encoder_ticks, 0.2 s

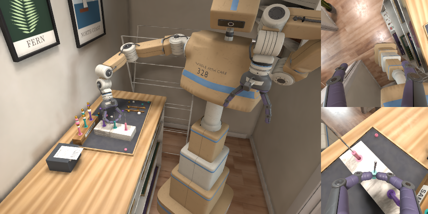R joints 67 60 -86 64 -58 25 115, 423 -412 86, 16 48 -86, 95 -32 0, 6, tips 0 -12 130, 0 10 131. L joints 145 29 -112 107 -84 46 -108, 333 236 426, 0 0 -100, 0 -100 0, 126, tips 0 75 146, 0 -74 147. Torso joints 641. Base. Camera 978 363 806, -66 -52 -54, -64 77 4
2811,2726,1064,2781,1391,2329,3356,6,0,-12,130,0,10,131,3693,2377,774,3271,1095,2574,816,126,0,75,146,0,-74,147,641,0,0,2048

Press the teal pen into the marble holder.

2812,2726,1064,2781,1391,2329,3356,23,0,-22,131,0,21,131,3693,2377,774,3271,1095,2574,816,126,0,75,146,0,-74,147,641,0,0,2048
